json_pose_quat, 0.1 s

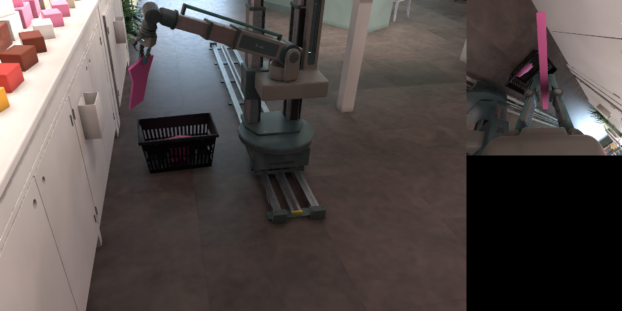R 175 -694 756, -23 -26 -94, -54 -77 35, 11. Base. Camera 1979 -591 1383, -83 14 -54, 17 99 0
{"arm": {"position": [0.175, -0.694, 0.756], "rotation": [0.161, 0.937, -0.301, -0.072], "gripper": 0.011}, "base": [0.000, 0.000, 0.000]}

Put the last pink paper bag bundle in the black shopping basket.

{"arm": {"position": [0.127, -0.669, 0.707], "rotation": [0.166, 0.905, -0.380, -0.095], "gripper": 0.009}}
